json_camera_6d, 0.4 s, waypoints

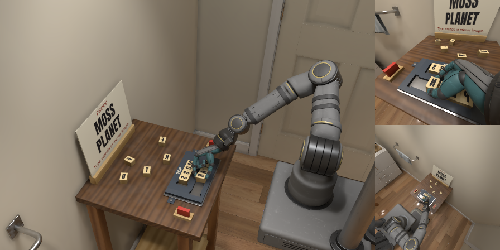R 47 172 1300, -14 99 -6, -93 -11 36, 16, tips 12 19 104, 12 58 105, 5 38 53. Base. Camera 1021, 1 -75 -66
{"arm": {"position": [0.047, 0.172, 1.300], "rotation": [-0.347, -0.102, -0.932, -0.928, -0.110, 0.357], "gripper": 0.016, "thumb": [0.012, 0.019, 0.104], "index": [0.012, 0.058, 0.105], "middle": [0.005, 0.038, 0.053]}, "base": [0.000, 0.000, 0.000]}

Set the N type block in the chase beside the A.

{"arm": {"position": [0.049, 0.175, 1.307], "rotation": [-0.264, -0.089, -0.961, -0.938, -0.208, 0.277], "gripper": 0.002, "thumb": [0.014, 0.036, 0.100], "index": [0.015, 0.042, 0.100], "middle": [0.005, 0.038, 0.053]}, "base": [0.000, 0.000, 0.000]}
